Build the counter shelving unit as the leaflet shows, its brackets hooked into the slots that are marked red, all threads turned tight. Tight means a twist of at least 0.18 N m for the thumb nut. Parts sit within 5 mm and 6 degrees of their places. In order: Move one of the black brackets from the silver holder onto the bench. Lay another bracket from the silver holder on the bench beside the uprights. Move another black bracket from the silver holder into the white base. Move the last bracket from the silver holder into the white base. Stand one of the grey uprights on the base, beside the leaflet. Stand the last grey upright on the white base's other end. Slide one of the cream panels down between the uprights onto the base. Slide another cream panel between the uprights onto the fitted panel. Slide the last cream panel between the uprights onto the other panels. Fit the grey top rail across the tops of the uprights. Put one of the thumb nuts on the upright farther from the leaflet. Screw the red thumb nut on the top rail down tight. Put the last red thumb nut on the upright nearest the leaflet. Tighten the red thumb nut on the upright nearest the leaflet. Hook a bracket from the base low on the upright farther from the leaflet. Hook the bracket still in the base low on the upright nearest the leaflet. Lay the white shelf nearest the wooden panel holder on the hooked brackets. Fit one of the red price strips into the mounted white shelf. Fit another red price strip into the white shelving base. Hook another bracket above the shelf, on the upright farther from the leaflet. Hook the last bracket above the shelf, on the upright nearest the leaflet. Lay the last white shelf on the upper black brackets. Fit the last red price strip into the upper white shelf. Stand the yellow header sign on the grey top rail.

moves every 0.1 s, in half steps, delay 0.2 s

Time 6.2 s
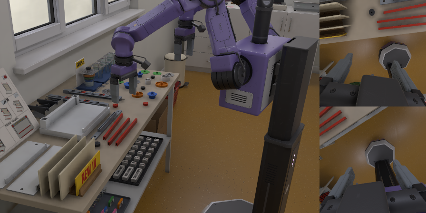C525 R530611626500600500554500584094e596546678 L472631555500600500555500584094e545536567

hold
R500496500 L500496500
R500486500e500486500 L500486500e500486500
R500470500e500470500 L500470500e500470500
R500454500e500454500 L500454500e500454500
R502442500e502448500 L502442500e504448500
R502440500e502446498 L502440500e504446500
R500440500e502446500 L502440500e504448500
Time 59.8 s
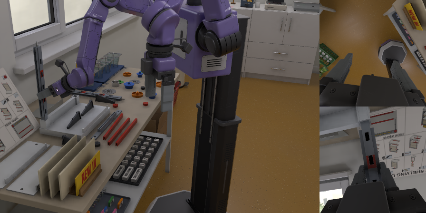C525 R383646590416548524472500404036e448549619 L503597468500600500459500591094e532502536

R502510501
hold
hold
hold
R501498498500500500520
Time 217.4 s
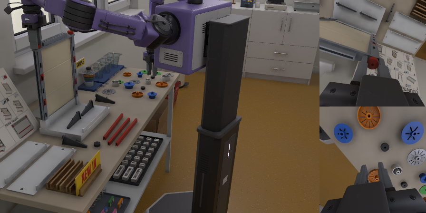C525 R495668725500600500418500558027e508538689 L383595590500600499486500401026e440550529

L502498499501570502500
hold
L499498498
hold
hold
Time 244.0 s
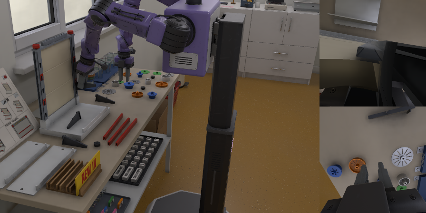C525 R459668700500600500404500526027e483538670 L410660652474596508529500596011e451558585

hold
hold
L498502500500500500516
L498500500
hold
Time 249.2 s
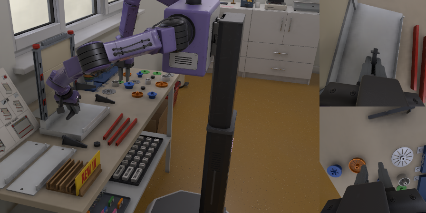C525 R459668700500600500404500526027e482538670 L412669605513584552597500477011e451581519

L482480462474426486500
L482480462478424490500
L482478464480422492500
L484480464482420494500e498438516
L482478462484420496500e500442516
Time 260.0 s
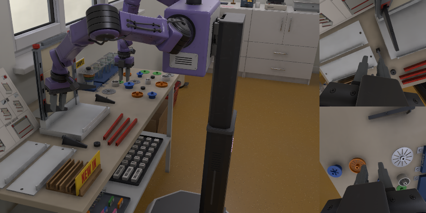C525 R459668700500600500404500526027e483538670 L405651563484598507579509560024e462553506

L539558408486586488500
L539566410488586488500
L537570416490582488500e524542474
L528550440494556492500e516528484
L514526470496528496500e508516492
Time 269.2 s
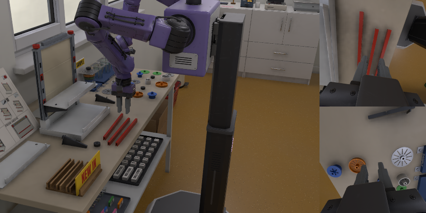C525 R459668700500600500404500526027e483538670 L465671608500600500596500472026e443556554

L484552450
L484558450502502500500
L488562456
L490562464e496546480
L494554476e498546490
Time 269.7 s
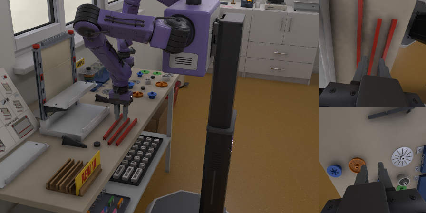C525 R459668700500600500404500526027e483538670 L463679601501600500596499471026e443560550

L496542488
L500526496
hold
hold
hold
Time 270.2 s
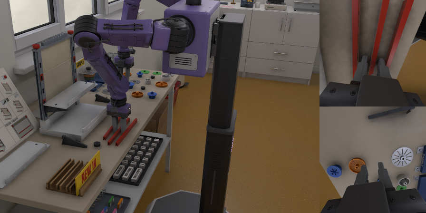C525 R459668700500600500404500526027e483538670 L462689596501600501596500471026e442569548

L500500500500500500473
hold
hold
hold
L500494500
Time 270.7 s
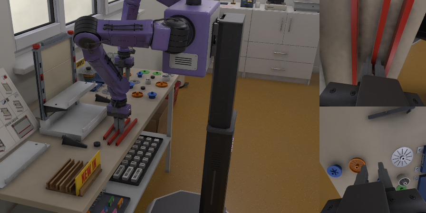C525 R459668700500600500404500526027e483538670 L462690596500600501596500471009e442569548

L498466500
L494432502
L474412512e510426482
L450406524e512428482
L432408534e514436486
L424408536500498500500e516444486
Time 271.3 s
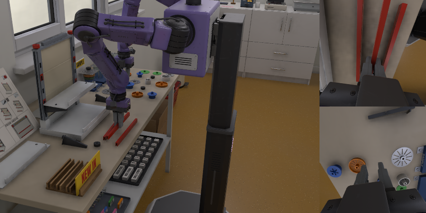C525 R459668700500600500404500526027e483538670 L460681597500600501596500471009e443561546

L422408538500498500500e516452486
L422408536e514460486
L422408536e512466492
L424410536e510472496
L424408536e510474502
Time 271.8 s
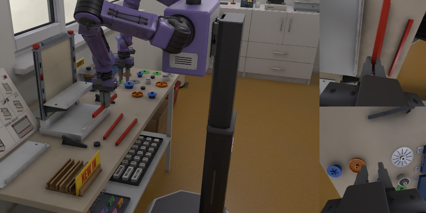C525 R459668700500600500404500526027e483538670 L444660604500600500596500472009e446549542

L428414534e508478506
L450438524e504488506
Le502494504
hold
hold
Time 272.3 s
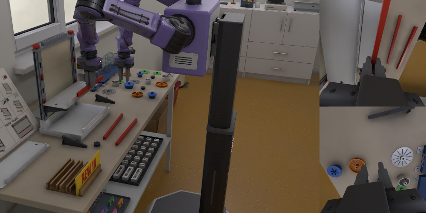C525 R459668700500600500404500526027e483538670 L429642612501600500596500472009e448543542

L500500500
L496502502
L484506504
L468514506
L460518508500498502500
L462520508
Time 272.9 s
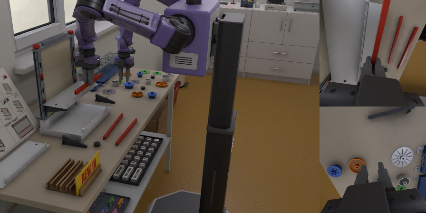C525 R459668700500600500404500526027e483538670 L427641612500600500596500472009e448544543

L472518506
L482518504
L490522502
L496526500
L500528500
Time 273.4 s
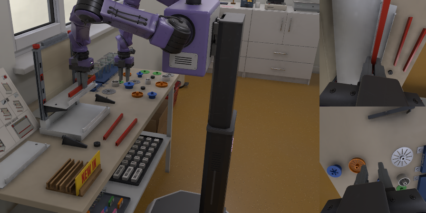C525 R459668700500600500404500526027e483538670 L420645614500600500596500472009e446547546

L500524500
L500514500
hold
hold
hold
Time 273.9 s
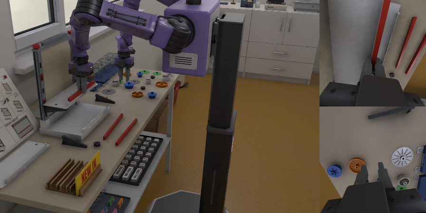C525 R459668700500600500404500526027e483538670 L419650614500600500596500472009e445550548

L500508500e496514496
L500514500e496514498
L500518500
L500512500
L502508500
hold
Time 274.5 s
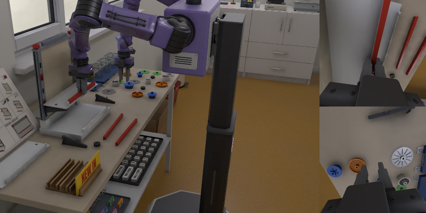C525 R459668700500600500404500526027e483538670 L419652614500600500596501472009e445552548

hold
hold
L500502500500500498518
L500500500
L500498500
L500492500
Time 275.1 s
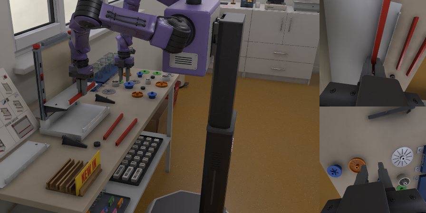C525 R459668700500600500404500526027e482538670 L420653614500600501596500473016e445552548

L502474500
L506454498
L534448492
L566456484e520454468
L594492481e514470476
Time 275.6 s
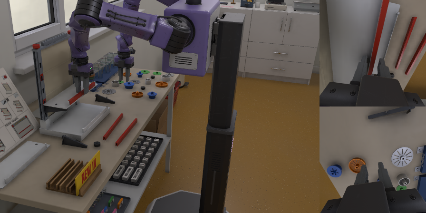C525 R459668700500600500404500526027e482538670 L420650614500600501596500472027e445550547

L604526483498500500500e508482492
L606552487e500496510
L606560489e496502524
L604562489e494506532
L606562489500502500500e492512540
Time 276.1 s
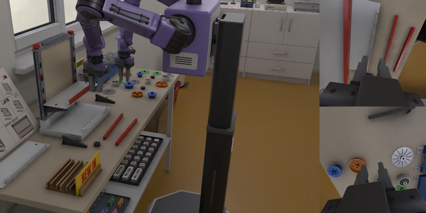C525 R459668700500600500404500526027e483538670 L438649611499600500596501472027e448544544

L606564489e490518548
L606562489e490524554
L606562489e490532560
L600558489e490540558
L570540492
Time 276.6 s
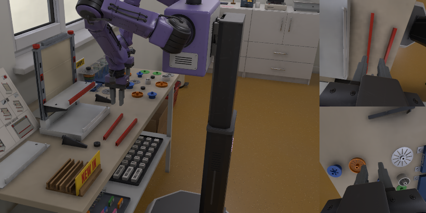C525 R459668700500600500404500526027e483538670 L461663608499600500596501472027e446547553

L536520496500500498500
hold
hold
hold
L492518482
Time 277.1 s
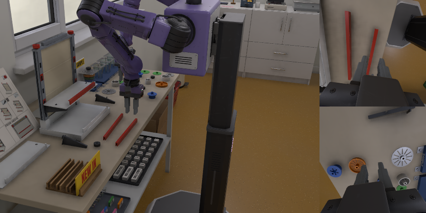C525 R459668700500600500404500526027e482538670 L474671607500600500596500472027e445552561

L486536462500502500500
L484552450
L484558450
L486562456
L490562464e492552478
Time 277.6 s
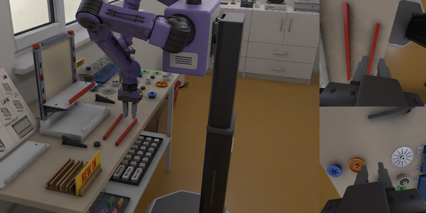C525 R459668700500600500404500526027e482538670 L472676602500600500596500471027e444555558

L494554478e494548486
L498542488
L500524496
L500512498
hold
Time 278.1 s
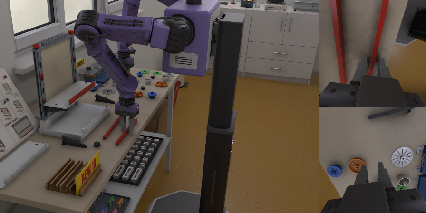C525 R459668700500600500404500526027e483538670 L470688595500600500596500471027e442566554

L500500500
hold
L500498500500500500473
hold
hold
hold
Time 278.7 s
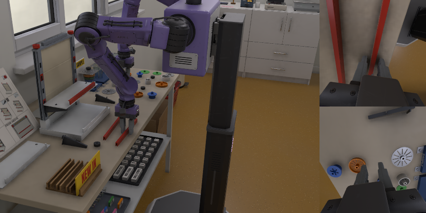C525 R459668700500600500404500526027e483538670 L470690595500600500596500471023e442567555

L500494500
L500466500
L494436504
L464430518e510428494
L430442532e512436502
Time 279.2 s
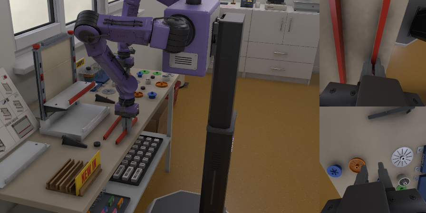C525 R459668700500600500404500526027e483538670 L470687595500600500596500471009e442565554

L404454545500498500500e510454502
L394458549e508468500
L392460549e504482494
L400462545500498500500e502494494
L430472532
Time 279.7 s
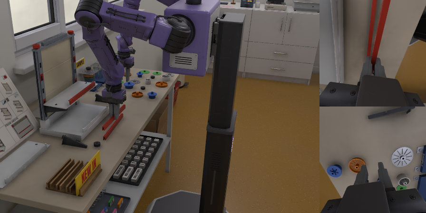C525 R459668700500600500404500526027e483538670 L454675603500600500596500471009e444553554

hold
hold
hold
hold
L484506502
L468512508
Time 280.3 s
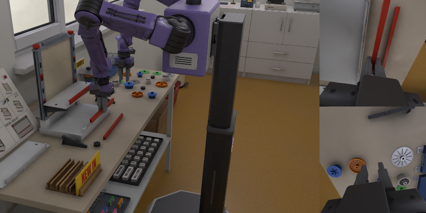C525 R459668700500600500404500526027e483538670 L442670608500600500596500472009e444552553

L458516510
L460518510
L470516508
L480516504
L490520502
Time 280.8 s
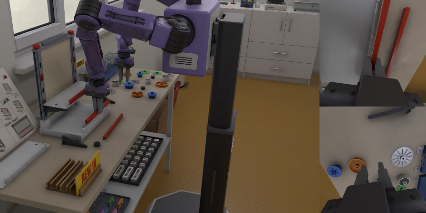C525 R459668700500600500404500526027e483538670 L436673609500600500596499472009e444555554

L496526500
L498526500
L500524500e496522504
L500516500
hold
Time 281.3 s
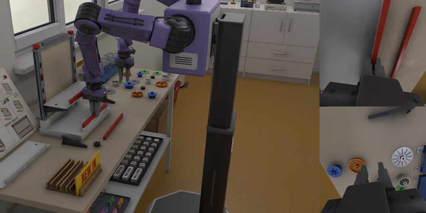C525 R459668700500600500404500526027e483538670 L434678610500600500596500472009e443559555

L500502500500500502500
hold
hold
L500506500
L502514500
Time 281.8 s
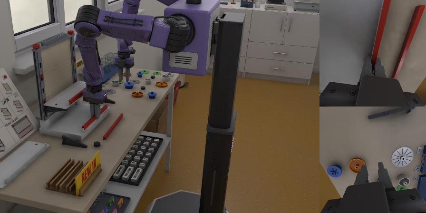C525 R459668700500600500404500526027e482538671 L434680610500600500596500472009e443561556

L500516500
L500514500
hold
hold
hold
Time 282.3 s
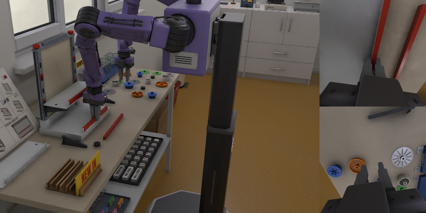C525 R459668700500600500404500526027e482538671 L434682610499600500596500472009e442563557

hold
R490504490500526510500e506492518 L500502500500500498518
R482506482500550520500e510486532
R476506476500568526500e512482546 L500500500
R474506474500572528500e514484568 L502492500
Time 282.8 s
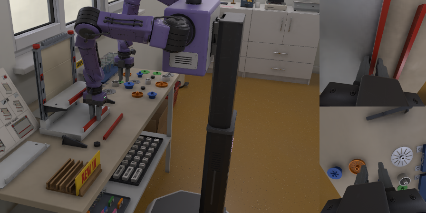C525 R458668699497600500406497534027e482537671 L434682610500600500596500472027e442563557

R472506468496574528500e525492624 L502474500
R468508460492572528500 L506454498
R462506456488572530500 L524442484
R458504456488572532500 L542440464
R456502458486572534500 L528452432e516446436
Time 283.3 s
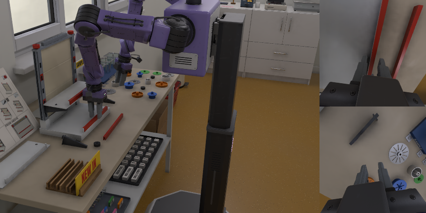C525 R452670691478597505439483578027e487535691 L434677609500600500596500472027e443560555

R456504456486570534500 L499466402e517464410
R458510456482568534500 L473476384500498500500e521482394
R462516458478566536500 L463480378e529486388
R466520462474564538500 L459480378e537490388
R472520468474560536500 L461478380e543494394
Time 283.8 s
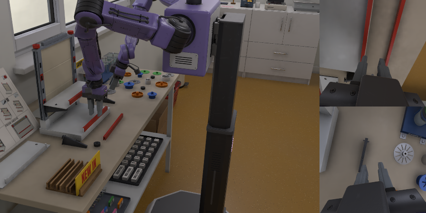C525 R442671682459591512493484598027e491551714 L436668592499600500596501472027e446550540

R482514478480542526500 L463478380498498500500e549496398
L465480386e551500408
L473486418
L486494458
hold
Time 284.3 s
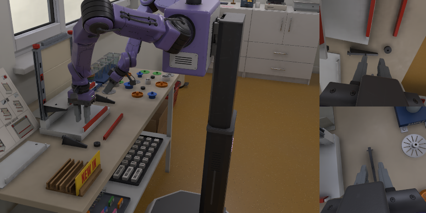C525 R437674677447583515528500596027e491565718 L428663566500600500596501473027e456549517

R500502502500500500500
hold
hold
hold
hold
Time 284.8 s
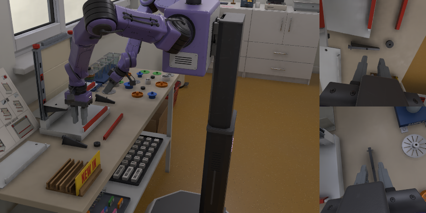C525 R437675677447583515528500596027e491566718 L426663564500600500596500473027e458549513

R502502500
hold
hold
hold
R486522502
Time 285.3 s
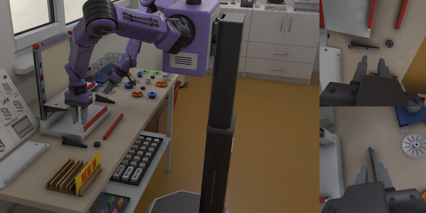C525 R437675677446583515528500596027e491566718 L426663563500600500596500473027e458549513

R470544506498498498500
R462560508
R460558510
R468548508
R476536506
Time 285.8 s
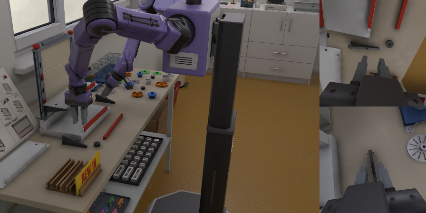C525 R433682678447584514527500596027e489570716 L426663563500600500596500473027e458549513

R488522502
hold
hold
hold
hold
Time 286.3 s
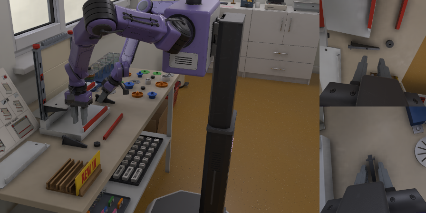C525 R429688679447584514527501596027e487576713 L426663563500600500596500473027e458549513

hold
R498500502
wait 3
R500500502500500500473
hold
R500500500
hold
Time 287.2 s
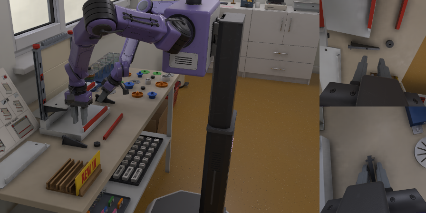C525 R429688679447584514527501596012e487576713 L426663563500600500596500473027e458549513

R500496500
R500480500
R500460500
R500438500
R500424496
R494408474498500494500
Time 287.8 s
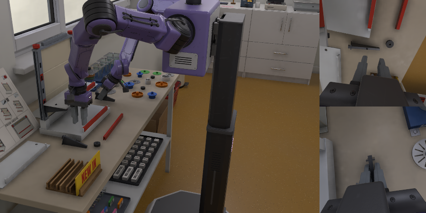C525 R429684679447584514527501596011e488573714 L426663563500600500596500473027e458549513

R488396450498500488500
R484388432496502484500
R484386426496502482500
R484384424496502482500
R484384424496500482500e502430460
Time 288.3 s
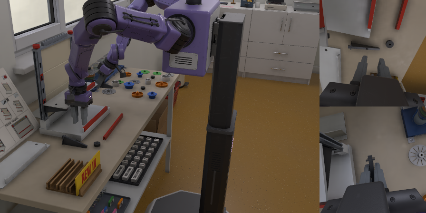C525 R427663671453587513527501596011e488557712 L426663563500600500596500473027e458549513

R484384424494500482500e504444466
R484386424494500482500e504456468
R478400434496500484500e500468468
R472422448496500486500
R460458474
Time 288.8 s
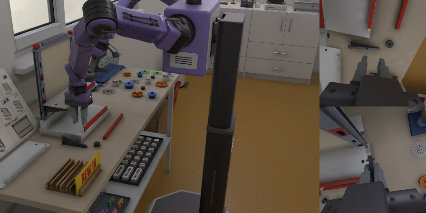C525 R423638655465593510528500596011e488542703 L426663563500600500596500473027e458549513

R454490496
R464506506
R480506506
hold
hold
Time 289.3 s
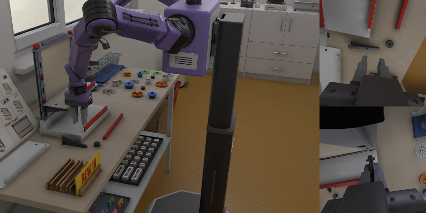C525 R415631651470595509528500596011e486542698 L426663563500600500596500473027e458549513

hold
R492498502500500496500
R484498502500498494500
R480498504500498494500
R482498502
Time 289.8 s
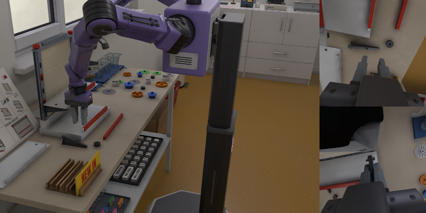C525 R414631651470595509528500596011e486542698 L427663563500600500596500473027e458549513

R488500502
hold
hold
hold
R494498502
R488498504
